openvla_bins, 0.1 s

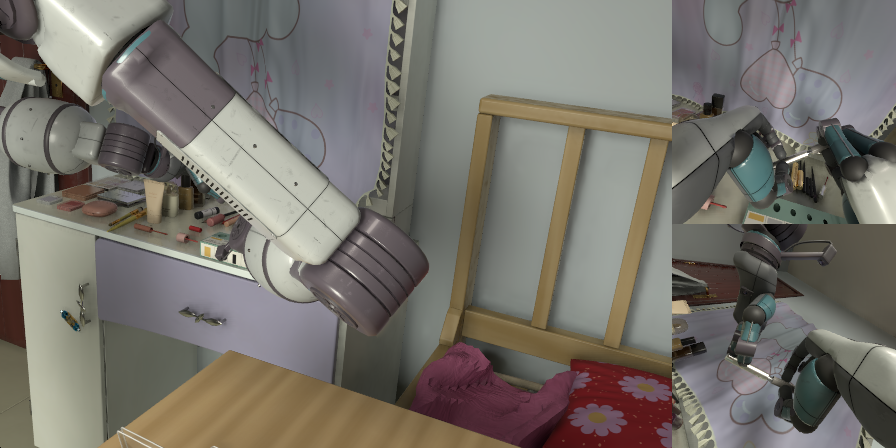R -145 -107 1412, 25 -15 96, -41 -91 -3, 0, tips 25 43 133, 28 70 135, 9 56 78. L -214 -61 1431, 73 63 25, -5 41 -91, 0, tips 24 -44 134, 27 -69 136, 9 -56 79. Base. Camera 551, 8 -94 -33

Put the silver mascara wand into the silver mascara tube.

128 129 128 128 128 128 0 128 128 128 128 128 128 128 128 128 128 128 128 128 128 128 0 128 128 128 128 128 128 128 128 128 128 128 128
